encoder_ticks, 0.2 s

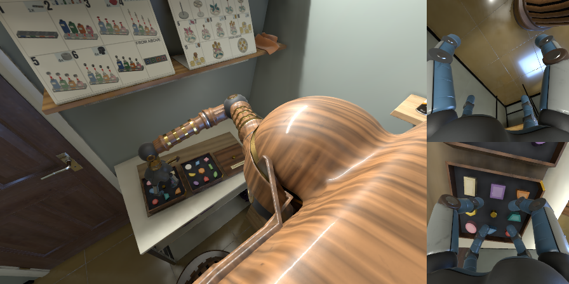R joints 48 77 -112 115 68 -76 -53, 563 -171 77, 0 0 -100, -58 82 0, 81, tips 0 -56 179, 45 0 179, 0 45 179, -44 0 179. L joints 24 76 91 140 -80 -100 -73, 89 613 264, 0 0 -100, 0 -100 0, 195, tips 0 110 179, 110 0 179, 0 -110 179, -110 0 179. Torso joints 462. Base. Head -47 47. Camera 91 -57 856, 46 -50 -73, -73 -68 0
2594,2924,775,3353,2825,1178,1441,81,0,-56,179,45,0,179,0,45,179,-44,0,179,2316,2911,3079,3639,1134,905,1222,195,0,110,179,110,0,179,0,-110,179,-110,0,179,462,0,0,2048,1514,2583

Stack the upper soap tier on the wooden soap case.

2587,2918,782,3338,2824,1179,1501,58,0,-43,179,32,0,179,0,32,179,-32,0,179,2316,2911,3079,3639,1134,905,1222,195,0,110,179,110,0,179,0,-110,179,-110,0,179,462,0,0,2048,1515,2583
